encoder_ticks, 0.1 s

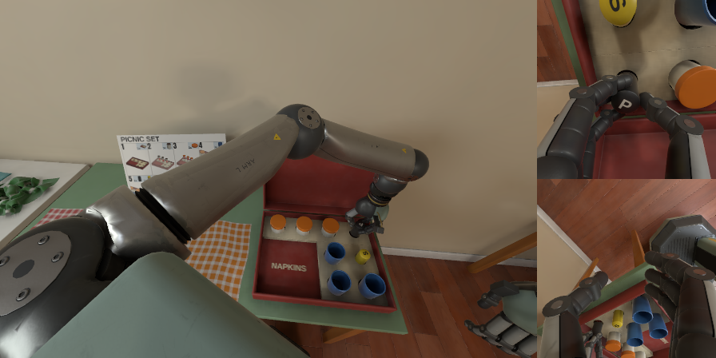R joints 125 59 -132 123 -71 7 -26, 436 -324 166, 2 0 -100, -100 9 -2, 45, tips 0 -32 145, 23 30 147, 0 30 147, -23 30 147. L joints 95 -8 -119 59 -66 20 87, 593 -47 81, 0 0 -100, -30 95 0, 29, tips 0 23 144, 23 -2 146, 0 -23 146, -23 -5 146. Torso joints 772. Base. Head 32 46. Camera 124 40 680, 59 37 -72, 52 -85 0
3470,2722,542,3453,1243,2127,1757,45,0,-32,145,23,30,147,0,30,147,-23,30,147,3135,1958,691,2717,1292,2270,3035,29,0,23,144,23,-2,146,0,-23,146,-23,-5,146,772,0,0,2048,2407,2569

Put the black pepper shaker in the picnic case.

3470,2722,542,3453,1243,2127,1758,45,0,-31,145,23,30,147,0,31,146,-23,30,147,3128,1957,689,2713,1296,2267,3034,14,0,16,142,23,-3,146,0,-14,144,-23,-4,145,772,0,0,2048,2405,2568
